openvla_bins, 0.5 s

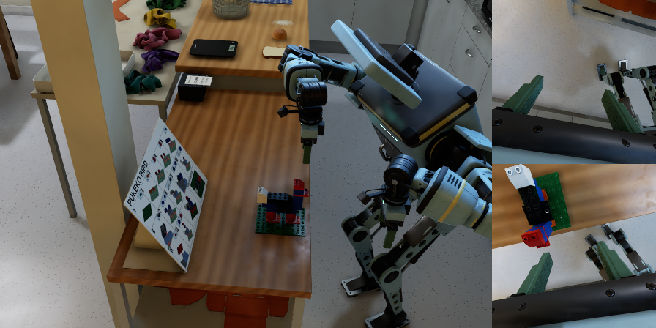R 188 -36 1548, -1 78 62, 9 -62 78, 68. L 385 184 1368, -1 78 62, 8 -62 78, 89. Base. Camera 1164, 1 -78 -62

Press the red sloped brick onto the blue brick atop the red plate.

142 104 161 129 127 130 209 128 128 128 128 128 128 207 128 128 128
